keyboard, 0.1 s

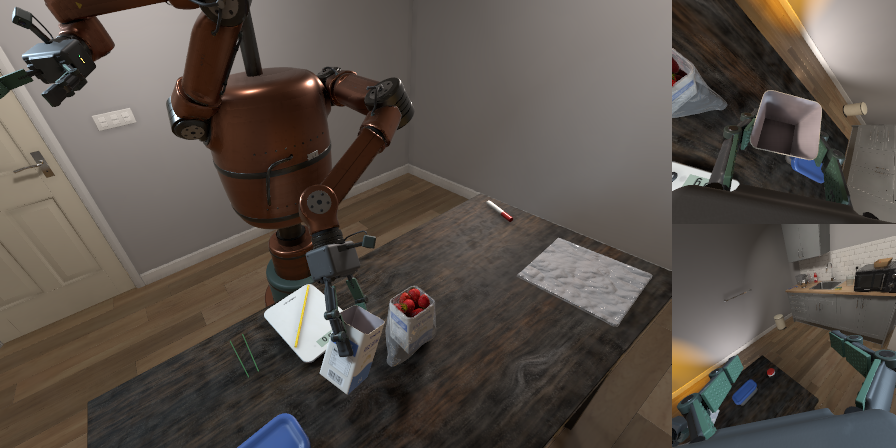R -577 88 581, -8 30 -95, -100 0 8, 138. L -14 528 386, 22 73 -65, -53 -47 -70, 76. Camera 715, -6 56 82, 99 10 0

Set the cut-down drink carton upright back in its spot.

L> a5 f9 s1 i2 e2 l3 x6
